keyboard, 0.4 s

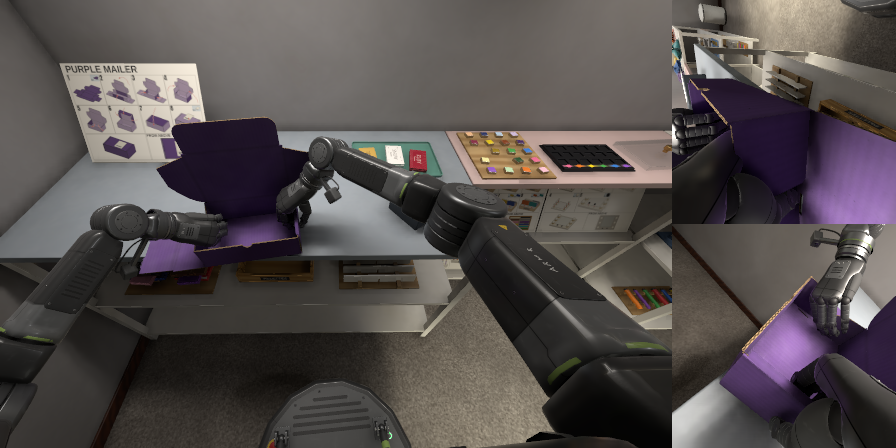R -100 532 433, 5 100 2, -97 5 -25, 4, tips 17 39 123, 20 58 124, 4 58 123, -13 57 122, -27 59 109. L -327 541 415, -11 71 70, -96 -27 12, 0, tips 17 -43 123, 16 -56 126, 4 -50 123, -12 -51 120, -27 -50 109. Base. Head -5 47. Camera 1340, 0 77 63, 100 -1 0

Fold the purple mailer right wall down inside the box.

R> f4 x4 thumb -2 -11 5 index 0 5 2 middle 0 3 2
